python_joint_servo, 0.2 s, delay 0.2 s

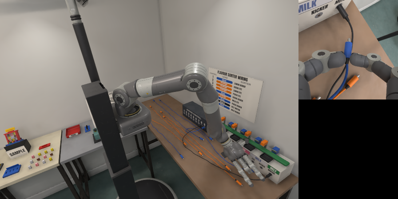R joints 53 69 18 102 55 -51 42, 525 -467 73, 26 -64 -72, -63 -68 37, 5, tips 0 -16 158, 30 98 175, 0 12 160, -30 107 171. Torso joints 945. Base. Camera -148 -779 882, 36 82 -45, 88 -46 -14
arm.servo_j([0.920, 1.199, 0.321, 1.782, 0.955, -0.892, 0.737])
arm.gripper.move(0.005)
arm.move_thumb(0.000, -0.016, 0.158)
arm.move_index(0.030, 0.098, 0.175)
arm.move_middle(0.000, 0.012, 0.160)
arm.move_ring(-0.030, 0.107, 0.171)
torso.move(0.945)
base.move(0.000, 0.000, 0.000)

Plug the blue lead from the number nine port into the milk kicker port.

arm.servo_j([1.020, 1.257, 0.331, 1.770, 0.546, -0.866, 0.716])
arm.gripper.move(0.000)
arm.move_thumb(0.000, -0.009, 0.154)
arm.move_middle(0.000, 0.003, 0.155)
arm.move_ring(-0.030, 0.108, 0.171)
